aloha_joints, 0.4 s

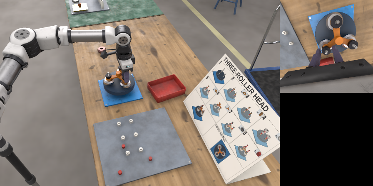R joints -86 100 94 82 80 87 -12, 656 419 111, 1 1 -100, -29 96 0, 36. Torso joints 631. Base. Camera 706 -386 842, 2 69 -72, 100 -2 1
[-1.505, 1.750, 1.644, 1.428, 1.388, 1.518, -0.205, 0.33, 0.631, 0.000, 0.000, 0.000]

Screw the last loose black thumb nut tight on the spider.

[-1.498, 1.792, 1.695, 1.425, 1.336, 1.477, -1.121, 0.33, 0.631, 0.000, 0.000, 0.000]
